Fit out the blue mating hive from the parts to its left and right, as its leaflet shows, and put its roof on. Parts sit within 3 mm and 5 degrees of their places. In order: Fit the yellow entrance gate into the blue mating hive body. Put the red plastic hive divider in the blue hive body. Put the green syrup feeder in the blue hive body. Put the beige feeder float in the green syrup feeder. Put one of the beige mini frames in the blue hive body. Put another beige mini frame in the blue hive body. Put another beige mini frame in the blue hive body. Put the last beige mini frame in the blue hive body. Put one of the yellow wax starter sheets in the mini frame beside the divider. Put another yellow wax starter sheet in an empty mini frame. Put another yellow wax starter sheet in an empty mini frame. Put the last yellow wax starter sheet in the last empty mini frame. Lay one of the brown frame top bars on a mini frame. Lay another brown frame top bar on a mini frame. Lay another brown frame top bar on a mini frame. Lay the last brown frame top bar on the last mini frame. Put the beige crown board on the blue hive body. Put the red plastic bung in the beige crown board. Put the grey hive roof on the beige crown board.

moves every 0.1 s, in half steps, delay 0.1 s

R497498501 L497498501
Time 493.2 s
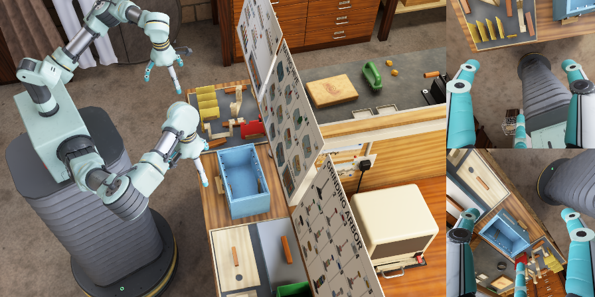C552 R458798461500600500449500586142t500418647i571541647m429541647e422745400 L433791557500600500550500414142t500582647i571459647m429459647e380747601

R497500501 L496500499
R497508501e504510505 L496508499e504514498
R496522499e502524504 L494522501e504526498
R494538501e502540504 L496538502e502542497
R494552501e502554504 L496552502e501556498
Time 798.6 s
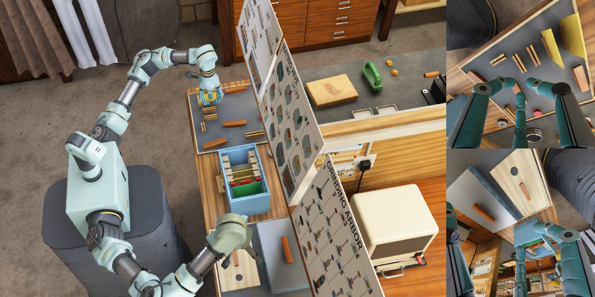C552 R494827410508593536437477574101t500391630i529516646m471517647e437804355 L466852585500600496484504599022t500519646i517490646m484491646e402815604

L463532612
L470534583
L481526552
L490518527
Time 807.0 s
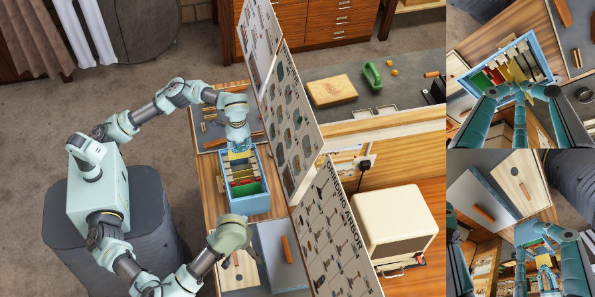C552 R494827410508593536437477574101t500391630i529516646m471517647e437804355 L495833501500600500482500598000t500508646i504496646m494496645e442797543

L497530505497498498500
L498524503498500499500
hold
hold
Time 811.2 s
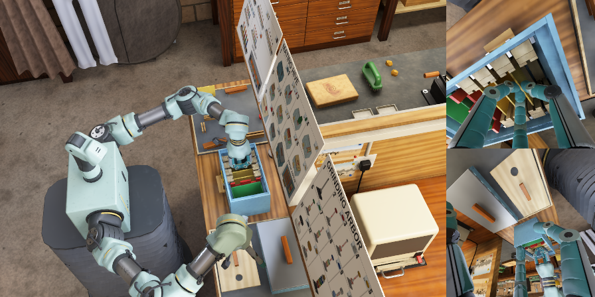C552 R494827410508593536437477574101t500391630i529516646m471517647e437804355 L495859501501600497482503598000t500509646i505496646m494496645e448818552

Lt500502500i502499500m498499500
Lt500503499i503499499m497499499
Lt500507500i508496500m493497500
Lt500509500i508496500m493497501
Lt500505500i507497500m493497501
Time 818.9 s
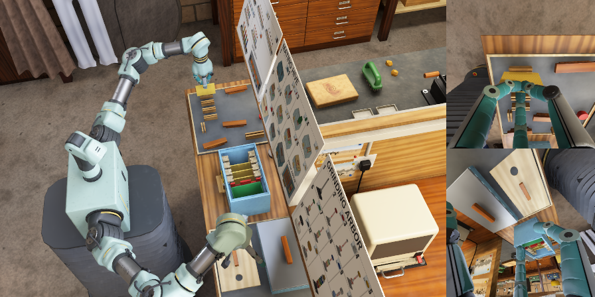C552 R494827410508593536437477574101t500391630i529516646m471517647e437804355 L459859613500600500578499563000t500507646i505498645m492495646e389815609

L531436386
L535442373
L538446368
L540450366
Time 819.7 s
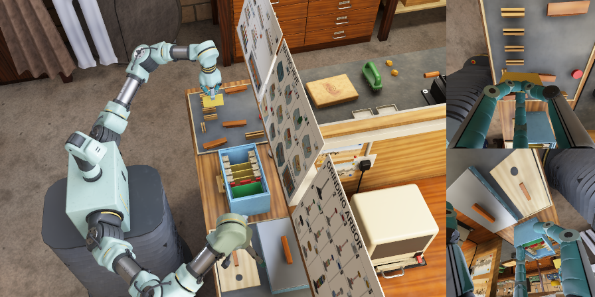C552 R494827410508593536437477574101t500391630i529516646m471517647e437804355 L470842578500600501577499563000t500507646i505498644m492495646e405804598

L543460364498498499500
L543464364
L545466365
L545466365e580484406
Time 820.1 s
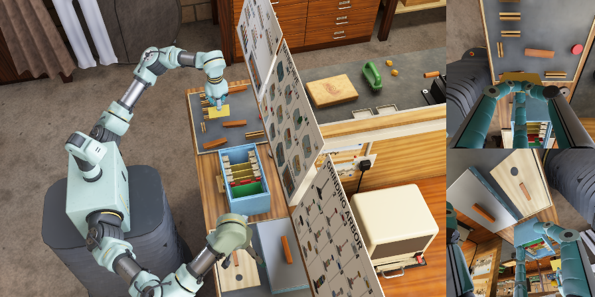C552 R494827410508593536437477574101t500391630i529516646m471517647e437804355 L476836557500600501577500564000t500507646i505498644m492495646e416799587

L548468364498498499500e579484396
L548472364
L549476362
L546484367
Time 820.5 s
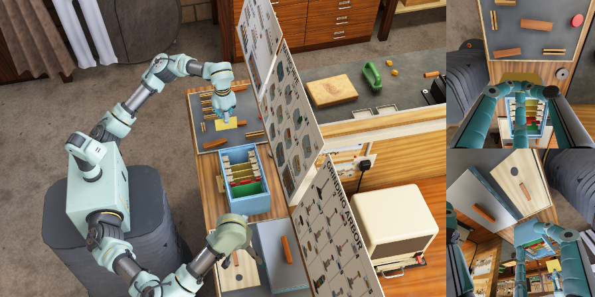C552 R494827410508593536437477574101t500391630i529516646m471517647e437804355 L484832537500600500576500565000t500507646i505498644m492495646e428795572

L544494374
L537504393
L528514420
L516516450
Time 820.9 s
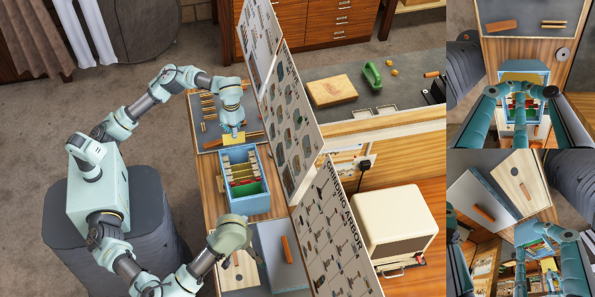C552 R494827410508593536437477574101t500391630i529516646m471517647e437804355 L491830517500600500576500565000t500507646i505498644m492495646e436794555

L506512476
hold
hold
hold
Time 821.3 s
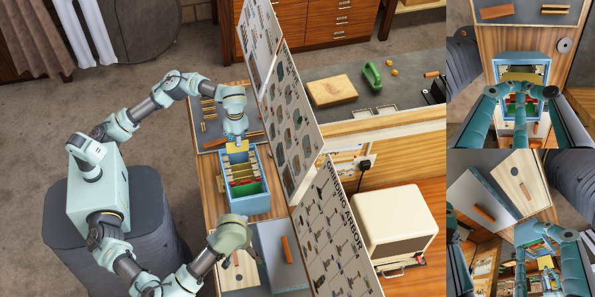C552 R494827410508593536437477574101t500391630i529516646m471517647e437804355 L494833510500600500576500565000t500507646i505498644m492495646e439795550

hold
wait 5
L497498505
L496498507
hold
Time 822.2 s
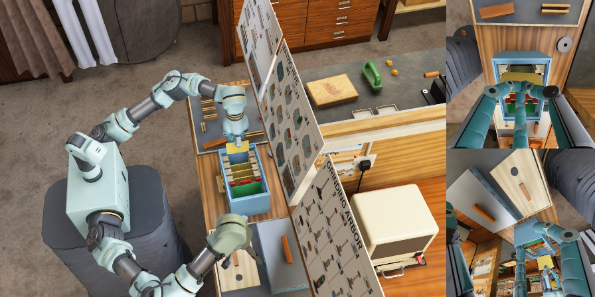C552 R494827410508593536437477574101t500391630i529516646m471517647e437804355 L494833510500600500576500565000t500507646i505498644m492495646e439795550

hold
L496498502
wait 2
L498500503497498501500
L498502506494496501500
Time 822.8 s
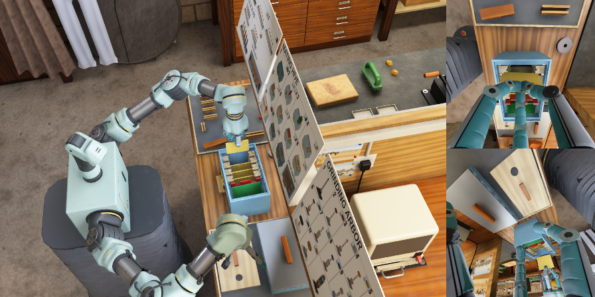C552 R494827410508593536437477574101t500391630i529516646m471517647e437804355 L493833510500600500576500565000t500507646i505498644m492495646e439795550

L499508509492494502500
L498514511490494501500
L497520508493494500500
L497522505
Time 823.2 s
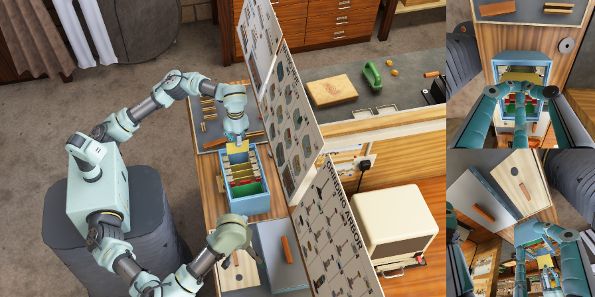C552 R494827410508593536437477574101t500391630i529516646m471517647e437804355 L494834511500600496574503567000t500507646i505498644m492495646e439797552

L496518502
hold
hold
hold
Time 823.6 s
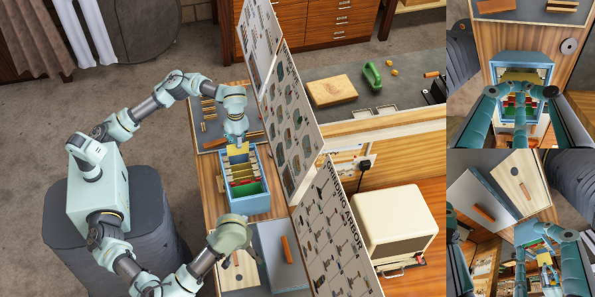C552 R494827410508593536437477574101t500391630i529516646m471517647e437804355 L494837511500600495573504568000t500507646i505498644m492495646e440800555

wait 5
L497498501
L497500498
L498502496501500498500
hold
L498500499503498499500
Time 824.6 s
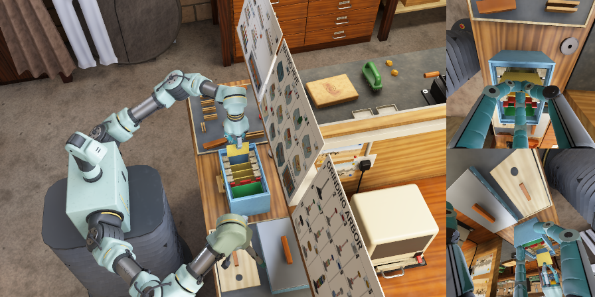C552 R494827410508593536437477574101t500391630i529516646m471517647e437804355 L494838511500600495573503568000t500507646i505498644m492495646e440800555

hold
hold
L496498502500500500500
hold
hold
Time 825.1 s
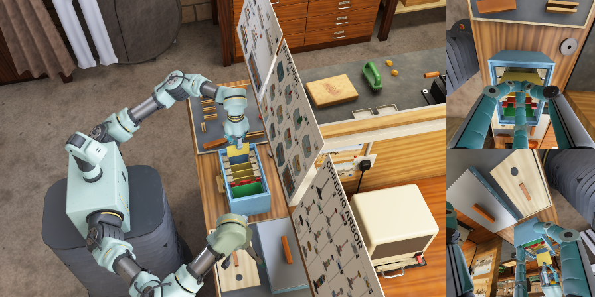C552 R494827410508593536437477574101t500391630i529516646m471517647e437804355 L494838511500600496573503568000t500507646i505498644m492495646e440800554

hold
L497498501
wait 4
L496500502
L496504502
L496508502
L497510501
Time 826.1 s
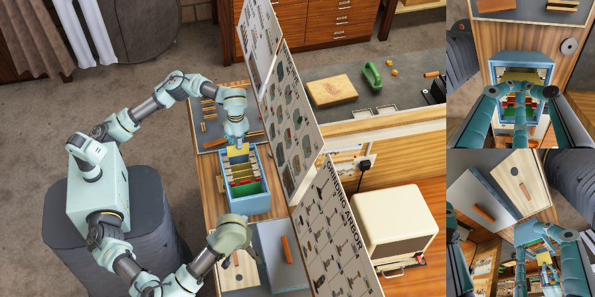C552 R494827410508593536437477574101t500391630i529516646m471517647e437804355 L494838511500600496573503568000t500507646i505498644m492495646e440800554

L497510501
L497508501
L498508503
hold
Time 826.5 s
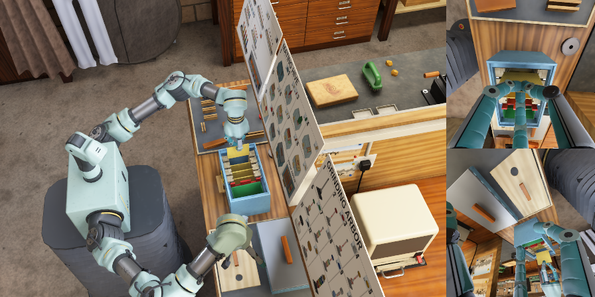C552 R494827410508593536437477574101t500391630i529516646m471517647e437804355 L494840511500600496573503568000t500507646i505498644m492495646e440801555

hold
hold
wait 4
L497510501
L497524501
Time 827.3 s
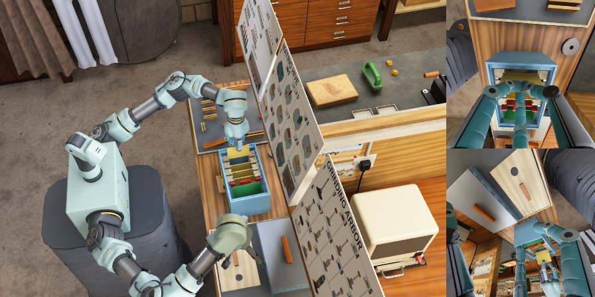C552 R494827410508593536437477574101t500391630i529516646m471517647e437804355 L494841511500600496573503568000t500507646i505498644m492495646e441802555

L497546501
L496558502
L494560501
L494548501
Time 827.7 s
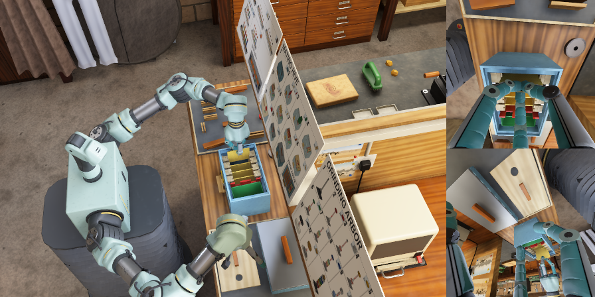C552 R494827410508593536437477574101t500391630i529516646m471517647e437804355 L494848511500600496573503568000t500507646i505498644m492495646e442806557

L496530502
L497516501
L497504501
hold
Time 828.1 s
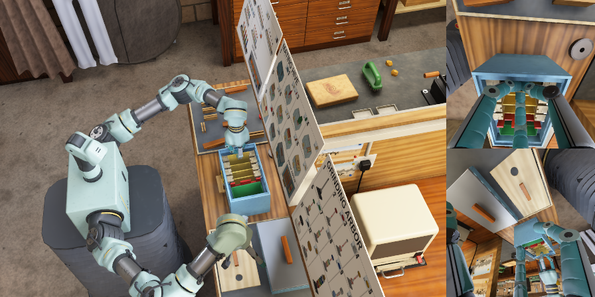C552 R494827410508593536437477574101t500391630i529516646m471517647e437804355 L494853511500600496573503568000t500507646i505498644m492495646e443810559

hold
Lt500503500i498500499m506504495
Lt500505500i505496502m493496499
Lt500504500
Li506492503m494495499
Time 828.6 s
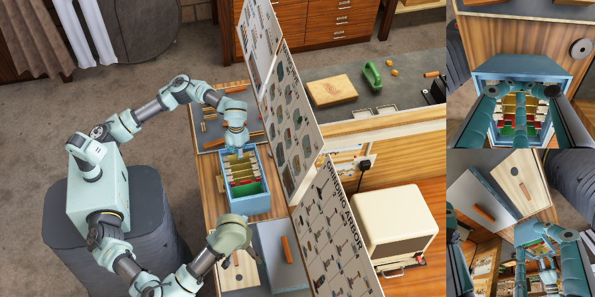C552 R494827410508593536437477574101t500391630i529516646m471517647e437804355 L494853511500600496573503568003t500510647i507499645m490495645e443810559

Li507491503m494496500
Li507492503m498499501
Lm500500501
Li502501501m502501501
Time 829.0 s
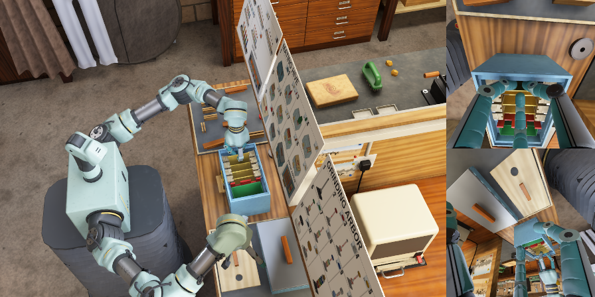C552 R494827410508593536437477574101t500391630i529516646m471517647e437804355 L494853511500600496573503568016t500512646i512490648m484490645e443810559

Li499506500
Li496511498
hold
hold
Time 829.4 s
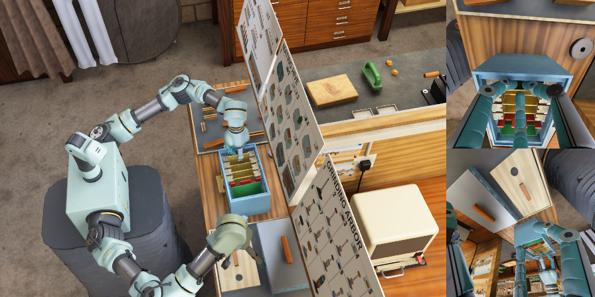C552 R494827410508593536437477574101t500391630i529516646m471517647e437804355 L494853510500600496573503568012t500512646i511494648m485491646e443810559

hold
Li500503500
hold
hold
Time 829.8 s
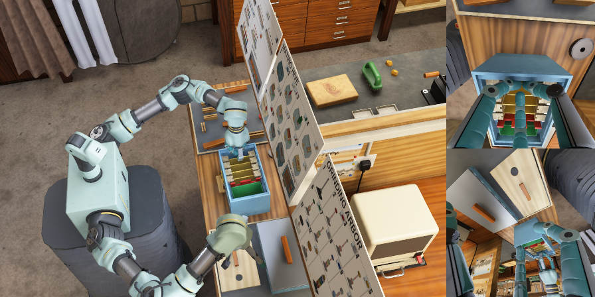C552 R494827410508593536437477574101t500391630i529516646m471517647e437804355 L494853511500600496573503568009t500512646i508498646m485491646e443810559

hold
hold
L498488503
L498474503
L496454502
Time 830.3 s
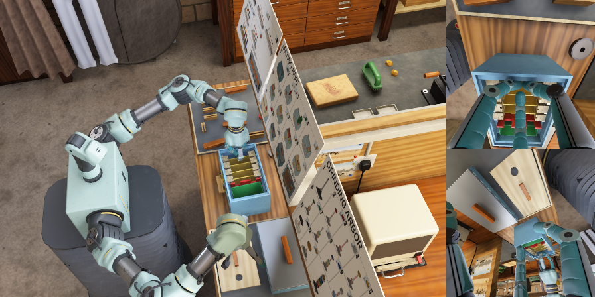C552 R494827410508593536437477574101t500391630i529516646m471517647e437804355 L494853511500600496573503568009t500512646i508498646m485491646e443810559

L496440502
L496440499
L497450501m500501501
L497468501
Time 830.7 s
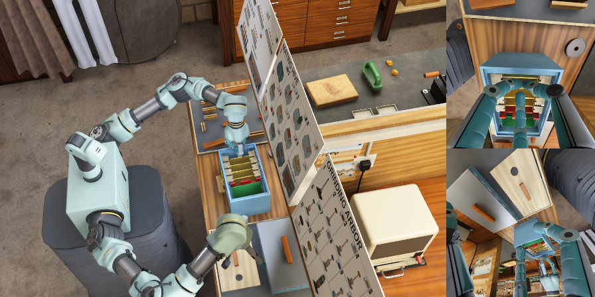C552 R494827410508593536437477574101t500391630i529516646m471517647e437804355 L494846511500600496573503568009t500512646i509500646m485491646e441805557

hold
L496492502
hold
hold
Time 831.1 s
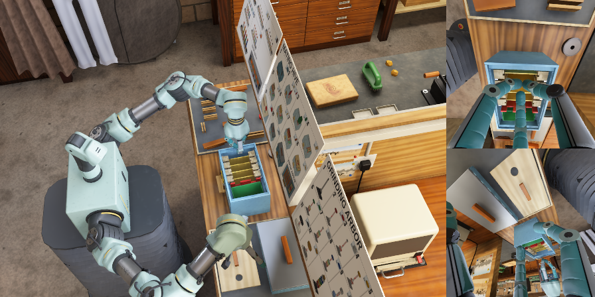C552 R494827410508593536437477574101t500391630i529516646m471517647e437804355 L494842511500600496573503568009t500512646i509500646m485492647e441802555

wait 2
Lt500505500i506493500m493496499
hold
Li506493500m492495499
Lm490494500
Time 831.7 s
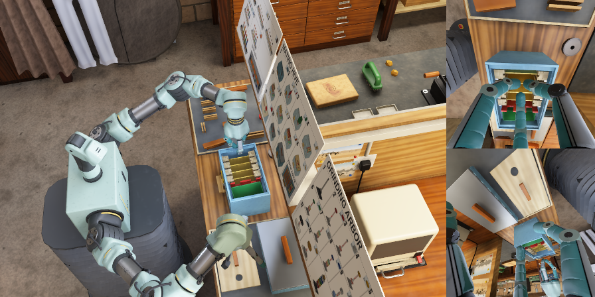C552 R494827410508593536437477574101t500391630i529516646m471517647e437804355 L494842511500600496573503568017t500515646i512496646m482489646e441802556

Lm489494501
Lm489493501
Li500499500
hold
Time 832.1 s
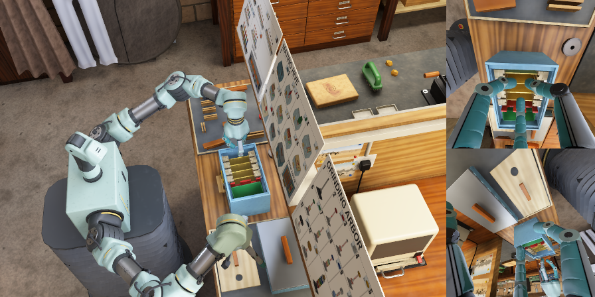C552 R494827410508593536437477574101t500391630i529516646m471517647e437804355 L494842511500600496573503568029t500517646i515492646m471483646e441802556

Lm498499500
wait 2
L490498515
L482500531e494512527
L469504559
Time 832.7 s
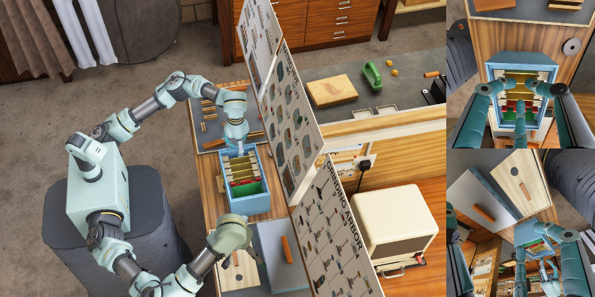C552 R494827410508593536437477574101t500391630i529516646m471517647e437804355 L494842511500600496573503568033t500517646i515491646m466480647e441802556

L458508583500498500500
L448518602502496501500
L442532610503494499500
L439554608504492501500
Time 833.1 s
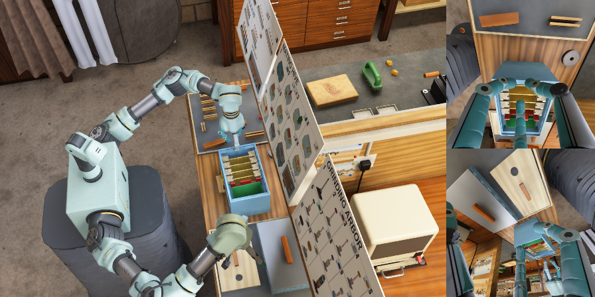C552 R494827410508593536437477574101t500391630i529516646m471517647e437804355 L489843521500600496573502569033t500517646i515491646m466480647e436804566

L441572602504490501500
L445588595504490501500
L449598589
L456600579502494501500
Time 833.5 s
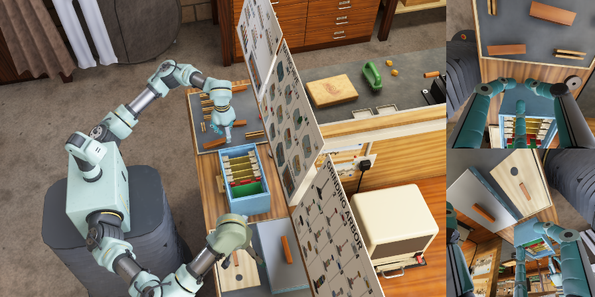C552 R494827410508593536437477574101t500391630i529516646m471517647e437804355 L481853537500600498569501572033t500517646i515491646m466480647e428811582

L465598568502494501500
L477582550
L487562535
L494536517
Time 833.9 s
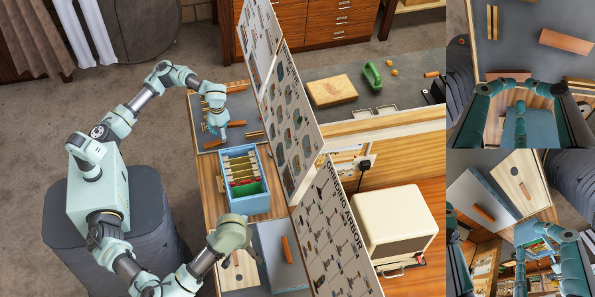C552 R494827410508593536437477574101t500391630i529516646m471517647e437804355 L475868548500600499567500574033t500517646i515491646m466480647e421821593

hold
hold
L497500501
hold
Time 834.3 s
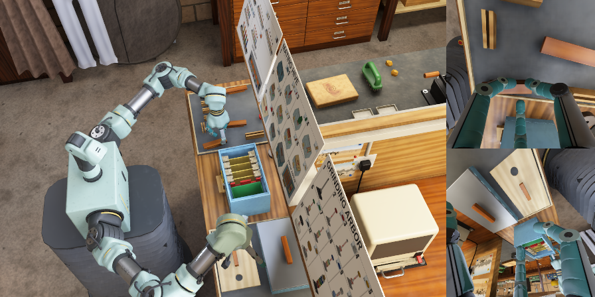C552 R494827410508593536437477574101t500391630i529516646m471517647e437804355 L474873551500600500567500575033t500517646i515491646m466480647e420824595

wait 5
L498496499
hold
hold
L501508498
L503520499
L507530500
L509530501
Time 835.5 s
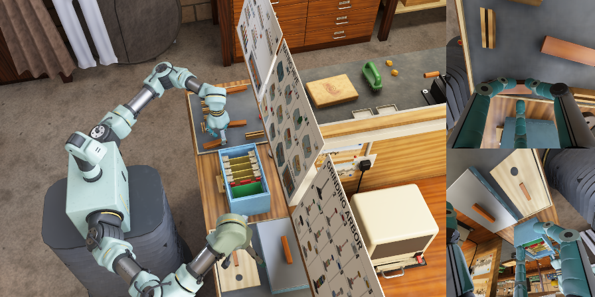C552 R494827410508593536437477574101t500391630i529516646m471517647e437804355 L475874550500600500567500575033t500517646i515491646m466480647e421825594

L506522502
hold
hold
hold
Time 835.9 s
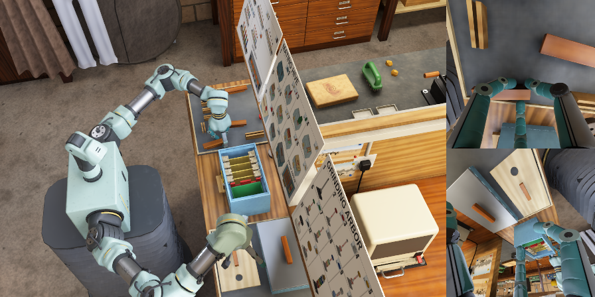C552 R494827410508593536437477574101t500391630i529516646m471517647e437804355 L476878550500600500567500575033t500517646i515491646m466480647e421827594

hold
Lt500491500i493504500m507505500
hold
Li493504500m507504500
Lm504502500
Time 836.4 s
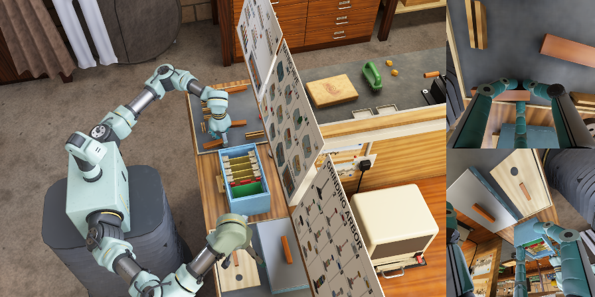C552 R494827410508593536437477574101t500391630i529516646m471517647e437804355 L476878550500600500567500575023t500511647i511494647m470483647e421828594

Lt500496500i496502500m506503500
Lt500495499i494502499m509505499
Lt500494499i493503499m511506498
Lt500494497i492502497m513507496
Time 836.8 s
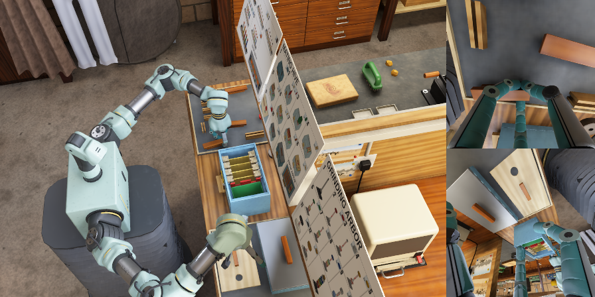C552 R494827410508593536437477574101t500391630i529516646m471517647e437804355 L476878550500600500567500575017t500508648i508496648m472484648e421827594

Lt500494496i492502496m513507495
Lt500494495i494500496
hold
hold
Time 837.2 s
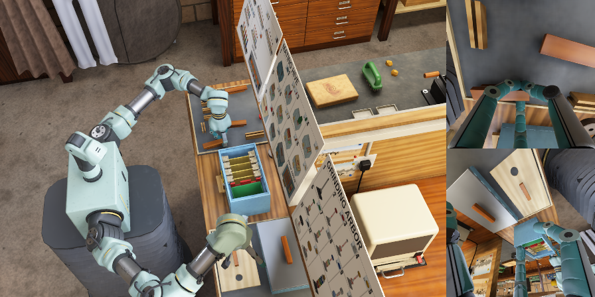C552 R494827410508593536437477574101t500391630i529516646m471517647e437804355 L476878550500600500567500575016t500508646i507497647m472483647e421828594

hold
hold
L499482497
L502462494
L507428478499500497500
